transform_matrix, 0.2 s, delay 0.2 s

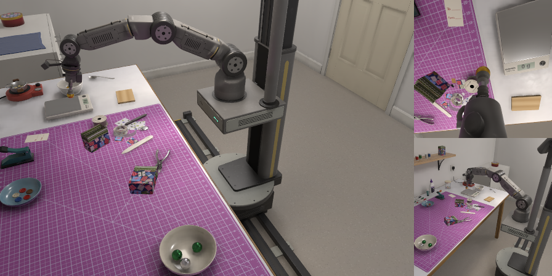R 732 -118 140, 24 -1 -97, -2 -100 0, 0. Base. Camera 721 1213 792, -33 -74 -59, -91 42 -1
matrix: 0.970 -0.017 0.244 0.732 -0.015 -1.000 -0.008 -0.118 0.245 0.004 -0.970 0.140; gripper: 0.000
base: 0.000 0.000 0.000

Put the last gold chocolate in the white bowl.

matrix: 0.970 -0.017 0.244 0.732 -0.015 -1.000 -0.008 -0.118 0.244 0.004 -0.970 0.140
base: -0.002 -0.118 0.000
